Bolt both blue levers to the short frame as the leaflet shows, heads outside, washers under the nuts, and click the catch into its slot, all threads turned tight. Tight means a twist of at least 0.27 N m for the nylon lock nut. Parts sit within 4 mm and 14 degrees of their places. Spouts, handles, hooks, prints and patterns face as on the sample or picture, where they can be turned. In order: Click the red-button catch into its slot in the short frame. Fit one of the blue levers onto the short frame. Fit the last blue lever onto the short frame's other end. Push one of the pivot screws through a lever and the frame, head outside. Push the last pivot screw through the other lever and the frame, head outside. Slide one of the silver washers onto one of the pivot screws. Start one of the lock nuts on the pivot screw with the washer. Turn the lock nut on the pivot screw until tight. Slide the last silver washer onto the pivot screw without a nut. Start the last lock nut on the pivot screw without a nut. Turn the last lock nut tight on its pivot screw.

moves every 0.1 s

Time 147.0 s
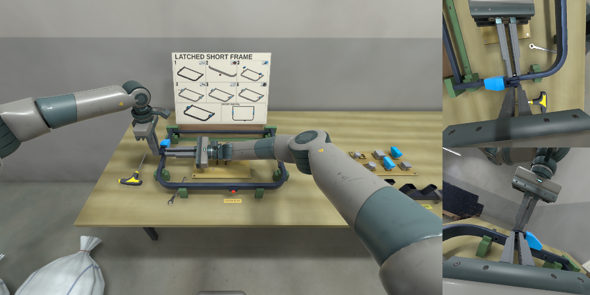C545 R442637386400500498498488599010e563588341 L434639386500600500501500400008e377559323 E500545

R501499499423500500500
R501499499424500500500
R501499499424500500500
R501499499424501500500
R501499499424500499500
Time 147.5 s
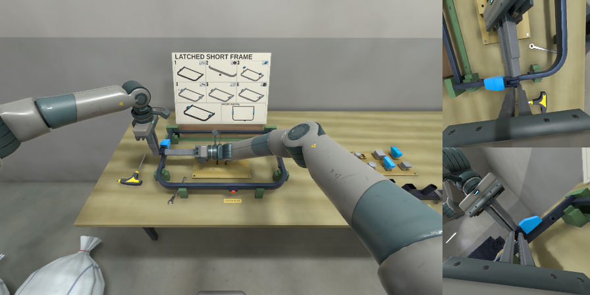C545 R442637386400499498499577563010e559583342 L434639386500600499501499400008e377559323 E500545

R501499499428500499500
R501499499448500500500
hold
hold
hold
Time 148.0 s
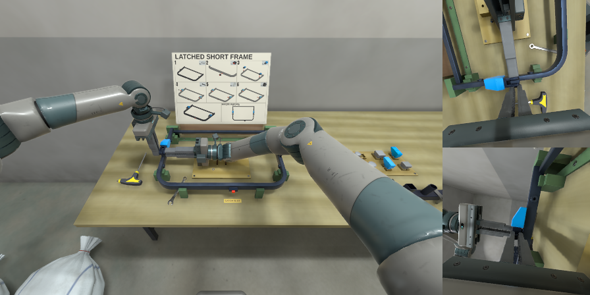C545 R442637386400500499500600501010e557580343 L434639386500600500501500400008e377559323 E500545

hold
R502499499524500500510e503508498
R502499499549500500506
R502498499569500500500
R501497499575500500500
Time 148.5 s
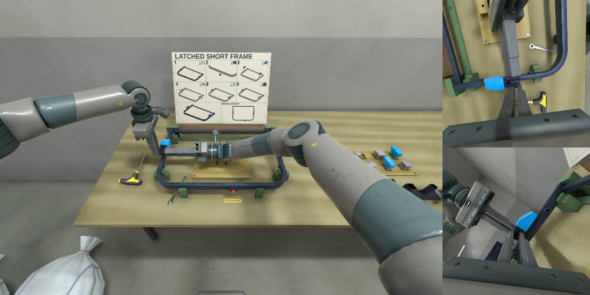C545 R442637386400500498499585553016e559582343 L433638386500600500501500400008e377559323 E500545

R501498499576500500500
R502499498576500500500
R502499499576500501500
R502498498576500501500
R502499499576500500500
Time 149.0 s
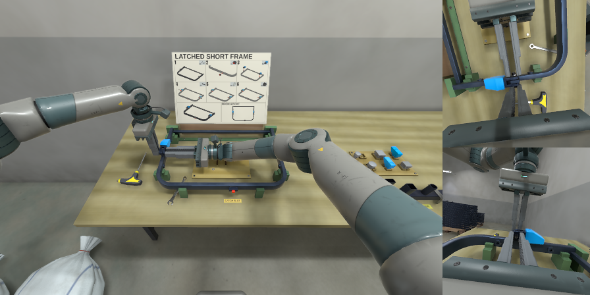C545 R443637386400500499499490599016e563587341 L434638386500600500501500400008e377559323 E500545

R502499499576500500500
R501499499576500500500e505519492
R501499499576500500500
R502499499576500500500
R502499499572500500500
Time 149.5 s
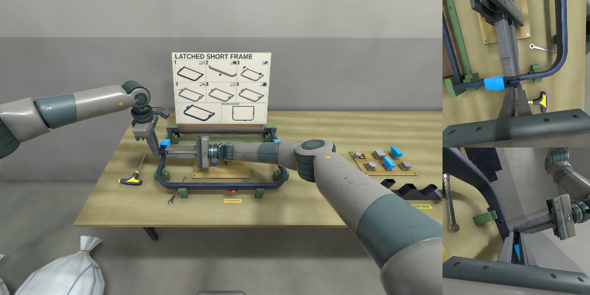C545 R443637386400501499499406534016e567594338 L434638386500600500501500400008e377559323 E500545

R501499498552500500500
R501498499524500500484
R501498498484500500500
R501499499453500500500
R501499499432500501500
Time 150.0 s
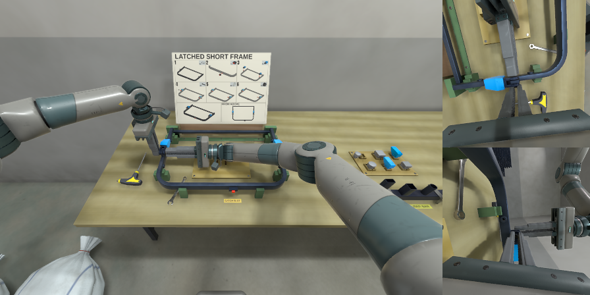C545 R443637386400501499499403523010e568595338 L434638386500600499501499400008e377559323 E500545

R501499499425500501500
R501499499424500500500
R501498499424500500500
R502498499424500500500
R501498499424500500500
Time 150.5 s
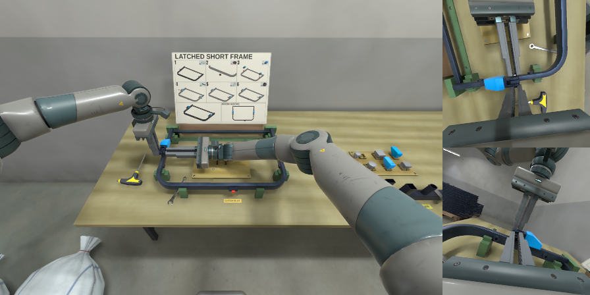C545 R443637386400500499499488599010e564588341 L434638386500600499501499400008e377559323 E500545

R501498499424500500500
R501498499424500500500
R502498500423500500500
R501498500423501500500
R501498500424501500500
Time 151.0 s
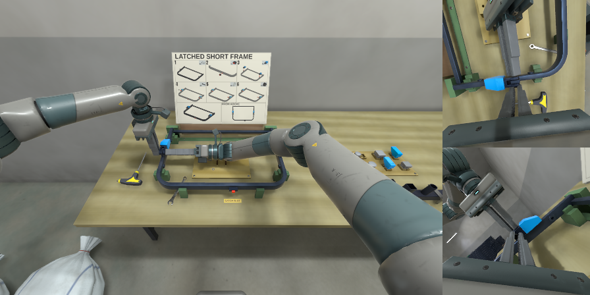C545 R443637386400500498499585553010e560582343 L434638386500600500501500400008e377559323 E500545

R501498499428501500500
R502499499449500500500
R502499499476500500510
R502499499515500500506e503509498
R501499499547500500500
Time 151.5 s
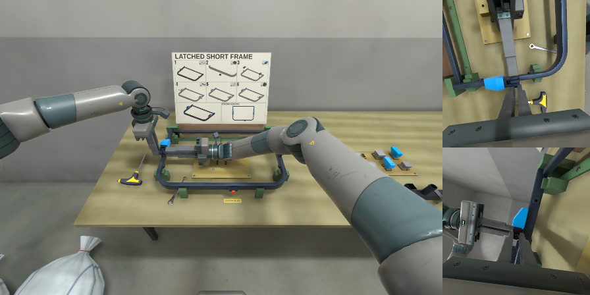C545 R443637386400500499500599514016e558580343 L434638386500600500501500400008e377559323 E500545

R501499499567500500500
R501498499575500500500
R501499499576500501500
R501499498576500501500
R500499498576500501500
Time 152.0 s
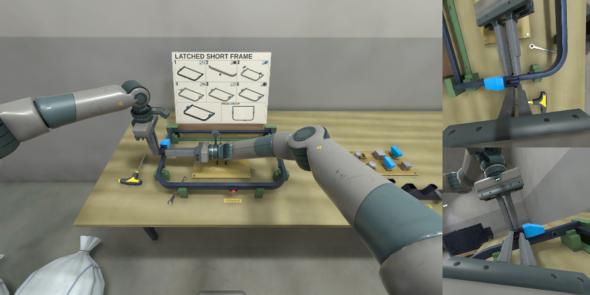C545 R443637386400500499499534594016e562585342 L434638386500600500501500400008e377559323 E500545

R501499498576500500500
R501499498576500500500
R501499499577500500500
R501499498577500500500
R501498499577500500500
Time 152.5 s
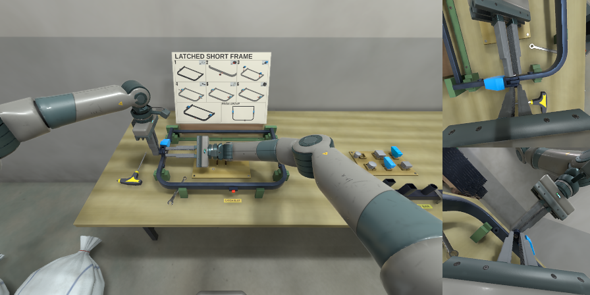C545 R443637386400500499499430571016e566591340 L434638386500600500501500400008e377559323 E500545

R501499499576500500500
R501499499572500500500e502520491
R501499499551500500500
R501498499523500501484
R501498499485500501500
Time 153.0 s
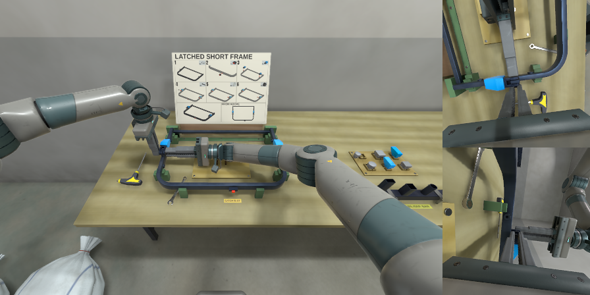C545 R443637386400500499500400503010e568597337 L434638386500600500501500400008e377559323 E500545

R501499499455500500500
R501499499435500500500
R501499499427500500500
R501499499425500500500
R501498499424500500500
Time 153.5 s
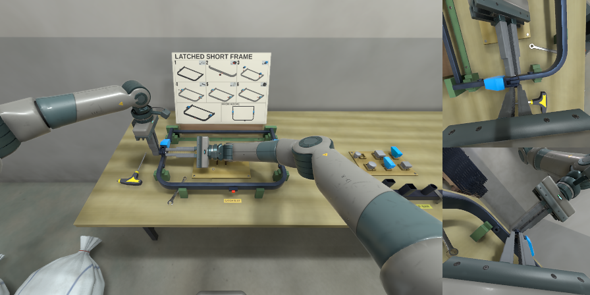C545 R443637386400500499499444583010e566592339 L433638386500600499501499400008e377559323 E500545

R501498499424500500500
R501498499423500500500
R501498499424500500500
R501498499424500500500
R501498500424501500500
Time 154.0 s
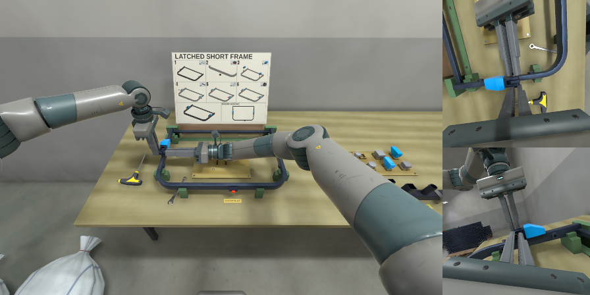C545 R443637386400500498498551586010e562585342 L434638386500600500501500400008e377559323 E500545

R501498500423501500500
R501498500423501500500
R502498500426500500500
R502499500446500500500
hold
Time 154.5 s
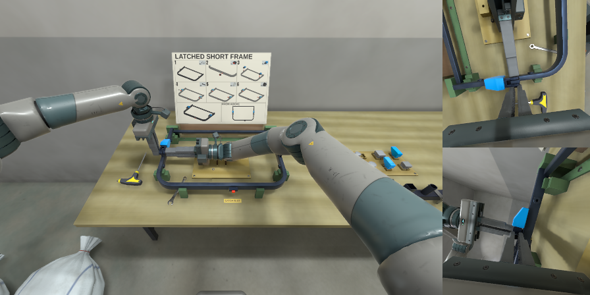C545 R443637386400500498500600504010e558580343 L434638386500600500501500400008e377559323 E500545

R501499500490501500500
hold
hold
R502499499525501500510e507512497
R502499499550501500506
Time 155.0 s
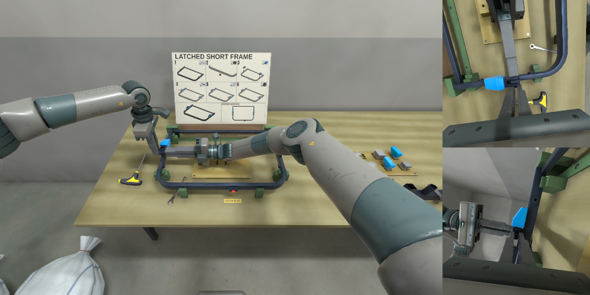C545 R443637386400500499500599512020e558581343 L434639386500600500501500400008e377559323 E500545

R502499499570501500500
R501499498575500500500
R501499499572500500500
R501498499568500500500
R501499499568500500500
